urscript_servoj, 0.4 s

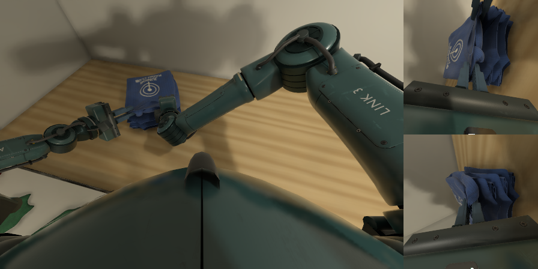R joints 93 -7 -124 94 -162 72 33, 517 125 86, 88 25 -40, -40 -6 -91, 7. L joints 44 79 -77 117 -50 -11 -133, 488 256 83, 80 -50 -33, -42 -7 -91, 9. Torso joints 341. Base. Head 0 54. Camera 102 0 479, 58 0 -81, 0 -100 0
servoj([1.6210, -0.1246, -2.1685, 1.6353, -2.8332, 1.2556, 0.5843]) # right
rq_move(238) # right
servoj([0.7681, 1.3719, -1.3435, 2.0384, -0.8779, -0.1844, -2.3276]) # left
rq_move(234) # left
set_torso([0.341])
set_base([0.000, 0.000, 0.0000])
set_head([0.0009, 0.9498])

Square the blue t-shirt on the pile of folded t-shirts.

servoj([1.6216, -0.1224, -2.1682, 1.6550, -2.8351, 1.2717, 0.5892]) # right
rq_move(255) # right
servoj([0.7663, 1.3758, -1.3466, 2.0468, -0.8769, -0.1908, -2.3314]) # left
rq_move(245) # left
set_base([0.000, 0.000, 0.0005])
